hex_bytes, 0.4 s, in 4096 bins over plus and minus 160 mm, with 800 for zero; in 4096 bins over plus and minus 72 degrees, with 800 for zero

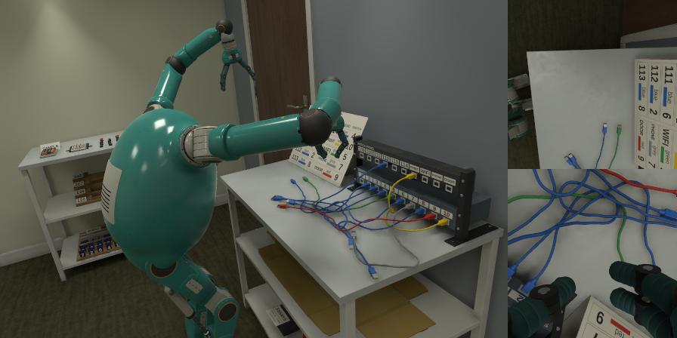R 225 412 1179, -1 100 8, -93 -4 36, 26, tips 0 -22 146, 12 21 147, -12 21 147. L -90 179 1603, 12 98 14, 94 -15 30, 126, tips 0 75 145, 12 -74 147, -12 -74 147. Base. Camera 1413, -4 35 94, 99 11 0

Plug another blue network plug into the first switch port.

793D4D89A7E683C50CCB6800800800800800800800800800800800800800800800000800800800800800800800800800800800800
